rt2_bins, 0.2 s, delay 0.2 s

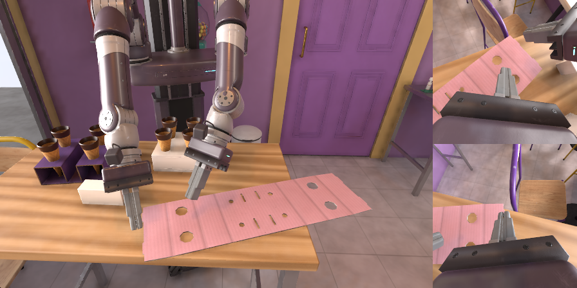R 638 -257 906, 64 0 -76, 3 -100 3, 0. L 613 -128 925, 36 -52 -77, -83 -56 -1, 0. Base. Camera 1040 -222 1307, -82 29 -50, 34 94 0

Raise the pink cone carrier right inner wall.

0 127 126 128 128 128 124 241 131 125 125 128 128 128 255 128 128 128
